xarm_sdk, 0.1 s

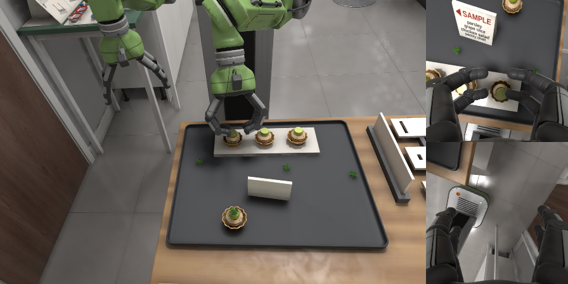R 400 -217 987, 0 0 -100, 42 -91 0, 126, tips 18 -74 147, 18 74 147, -18 74 147, -18 -74 147. L 514 42 945, 48 9 -87, 20 -98 0, 26, tips 18 22 131, 18 -21 130, -18 -21 131, -18 21 131. Base. Camera 961 86 1413, -66 -15 -73, -12 99 -10
right.set_servo_cartesian([400.2, -216.8, 986.5, -179.9, -0.2, 25.1])
right.set_gripper_position(850)
right.move_thumb(18.4, -73.8, 146.7)
right.move_index(18.4, 73.6, 146.7)
right.move_middle(-18.4, 73.6, 146.7)
right.move_ring(-18.4, -73.6, 146.7)
left.set_servo_cartesian([513.6, 42.1, 945.3, 179.8, -29.1, 11.5])
left.set_gripper_position(175)
left.move_thumb(18.4, 21.5, 131.0)
left.move_index(18.4, -20.5, 130.3)
left.move_middle(-18.4, -21.0, 130.7)
left.move_ring(-18.4, 21.1, 130.8)
base.move(0.0, 0.0, 0.0)

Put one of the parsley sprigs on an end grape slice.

right.set_servo_cartesian([400.4, -216.6, 986.6, -179.9, -0.2, 25.1])
left.set_servo_cartesian([522.3, 72.2, 950.4, 180.0, -29.6, 19.4])
left.set_gripper_position(176)
left.move_thumb(18.4, 21.4, 131.0)
left.move_index(18.4, -20.8, 130.5)
left.move_middle(-18.4, -20.9, 130.8)
base.move(0.1, -0.1, 0.0)
